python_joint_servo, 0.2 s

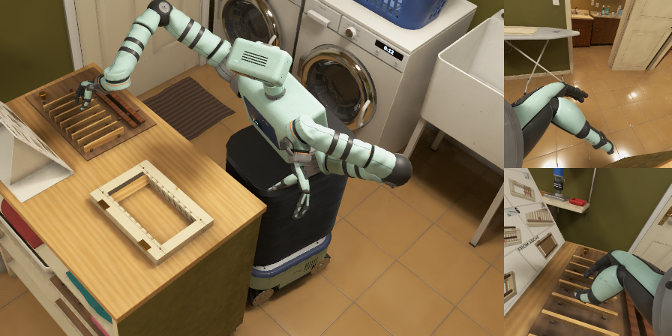R joints 144 75 -127 101 -136 93 -56, 650 -365 118, 52 2 -85, 2 -100 -1, 14, tips 12 20 104, 13 58 105, 5 36 63. L joints 92 132 -26 140 -129 133 -66, 370 398 255, 72 2 -69, 26 -93 25, 81, tips 13 10 103, 18 -89 104, 3 -89 105. Torso joints 99. Base. Camera 1101 1128 1505, -43 -52 -74, -83 55 10
right.servo_j([2.512, 1.309, -2.219, 1.759, -2.376, 1.625, -0.977])
right.gripper.move(0.014)
right.move_thumb(0.012, 0.020, 0.104)
right.move_index(0.013, 0.058, 0.105)
right.move_middle(0.005, 0.036, 0.063)
left.servo_j([1.599, 2.311, -0.454, 2.451, -2.254, 2.325, -1.156])
left.gripper.move(0.081)
left.move_thumb(0.013, 0.010, 0.103)
left.move_index(0.018, -0.089, 0.104)
left.move_middle(0.003, -0.089, 0.105)
torso.move(0.099)
base.move(0.000, 0.000, 0.000)

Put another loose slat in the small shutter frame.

right.servo_j([2.476, 1.456, -2.226, 1.760, -2.443, 1.477, -1.016])
right.gripper.move(0.009)
right.move_thumb(0.012, 0.024, 0.104)
right.move_index(0.013, 0.055, 0.105)
right.move_middle(0.005, 0.037, 0.063)
left.servo_j([1.597, 2.312, -0.452, 2.450, -2.255, 2.326, -1.157])
